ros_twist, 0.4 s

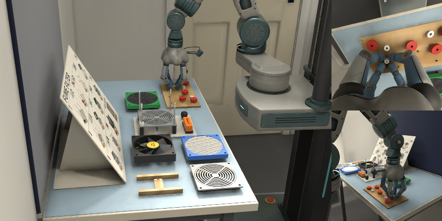R 379 -198 26, 0 0 -100, 80 60 1, 20, tips 0 -20 157, 19 0 157, 0 20 157, -19 0 157. Base. Camera 564 1417 696, -8 -90 -44, -100 9 1

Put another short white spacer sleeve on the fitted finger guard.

twist: {linear: {x: 0.001, y: 0.001, z: -0.001}, angular: {x: 0.00, y: 0.00, z: 0.00}}
gripper: {position: 0.010}
thumb: {thumb_x: 0.000, thumb_y: 0.018, thumb_z: -0.001}
index: {index_x: -0.017, index_y: 0.000, index_z: -0.001}
middle: {middle_x: 0.000, middle_y: -0.015, middle_z: -0.001}
ring: {ring_x: 0.017, ring_y: 0.000, ring_z: -0.001}
cmd_vel: {linear: {x: 0.000, y: 0.000}, angular: {z: 0.000}}
